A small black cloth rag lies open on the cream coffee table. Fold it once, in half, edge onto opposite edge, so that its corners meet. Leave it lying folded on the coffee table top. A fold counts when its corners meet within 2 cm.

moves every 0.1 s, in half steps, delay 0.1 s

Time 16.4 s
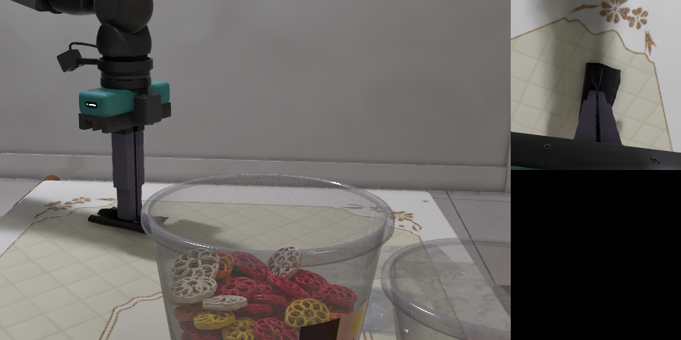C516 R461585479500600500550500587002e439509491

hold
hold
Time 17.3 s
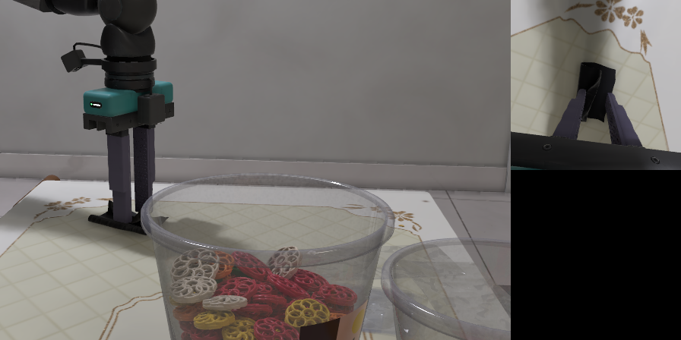C516 R462586482500600500550500587034e441510493

R517490533
R517476533500500500526
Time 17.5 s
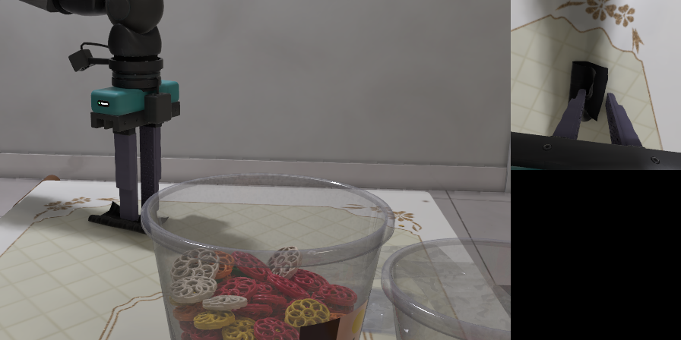C516 R464586485500600500550500587034e442509495

R517456528
R514434520500500500540
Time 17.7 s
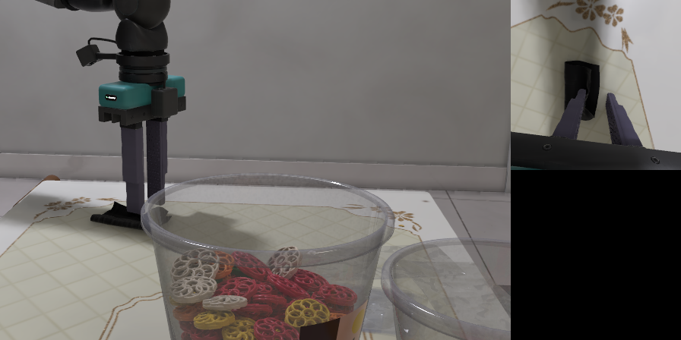C516 R466584488500600500550500587044e444508498

R508418514500500500540
R503428508500500500540
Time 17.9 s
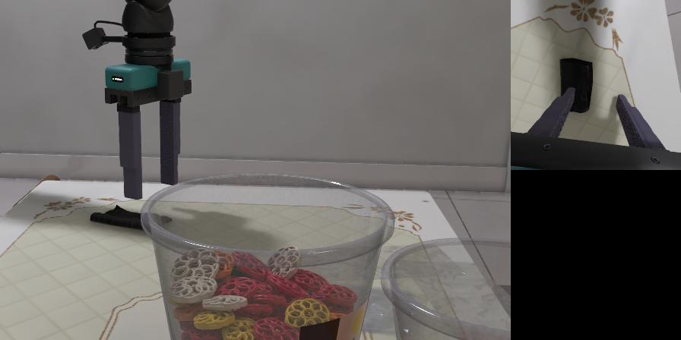C516 R467577490500600500550500587081e445502500

R499462502500500500528
hold
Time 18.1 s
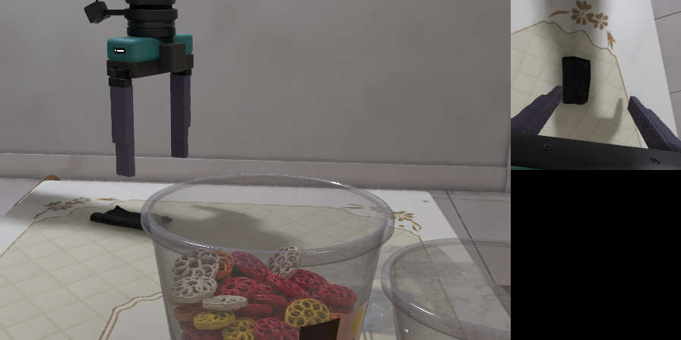C516 R468569491500600499550500587120e445495501

hold
hold
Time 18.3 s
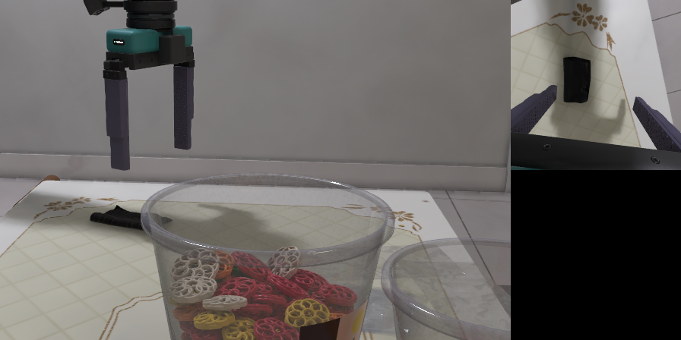C516 R468568491500600499550501587128e445494501

hold
hold
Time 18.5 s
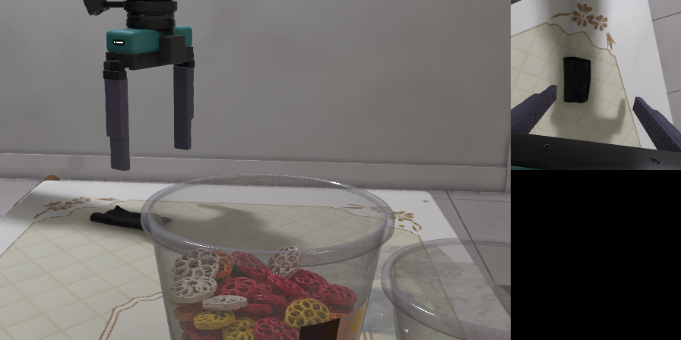C516 R468568491500600499550500587128e445494501

hold
hold
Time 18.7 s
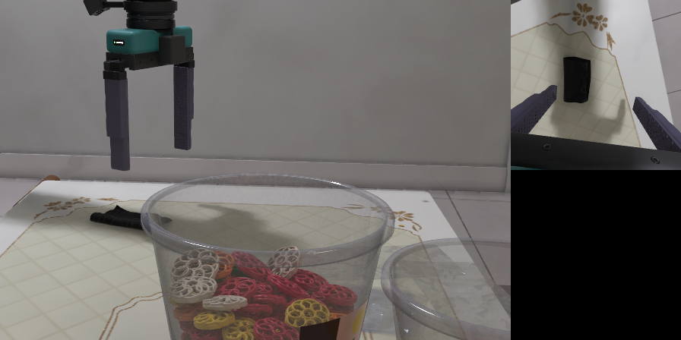C516 R468568491500600500550500587128e445494501

hold
hold
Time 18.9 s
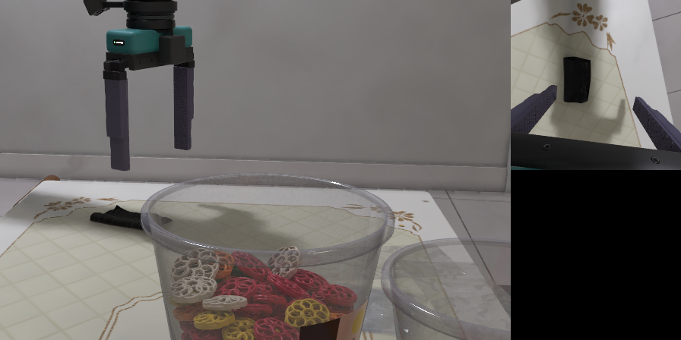C516 R468568491500600500550500587128e445494501

done
